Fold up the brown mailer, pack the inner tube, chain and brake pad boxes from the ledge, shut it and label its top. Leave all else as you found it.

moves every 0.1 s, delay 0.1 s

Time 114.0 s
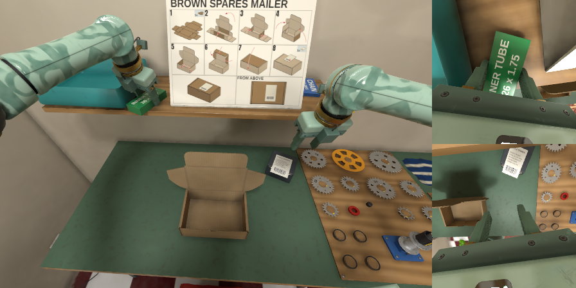C545 R566592344497598521599501511050e624540288 L444577383502595532590512459056e414532300 E494545

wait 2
L500494500
L500486498500501501500
L499479491500503500500
L498477480500505500500
L496482462500510500500
L496491447500514500500
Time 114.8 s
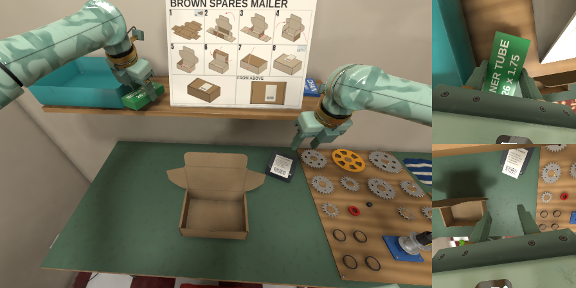C545 R566592344497598520599501511050e624540288 L444568377503595532588513453056e405528295 E494545

L503499441499517500500e457498472
L513505442498518500500e468498476
L522511446498518500500
L530517450499518500500
L535522456499518499500
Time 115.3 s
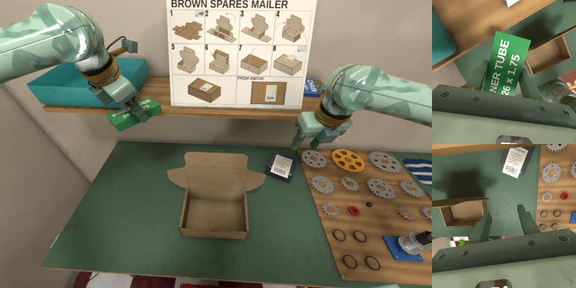C545 R566593344497598520599501511050e624540288 L450570348512595530568514428056e389530284 E494545

L539525461499517499500
L542530467499516500500
L543534473500515500500
L543537478500514499500
L541539483500514499500
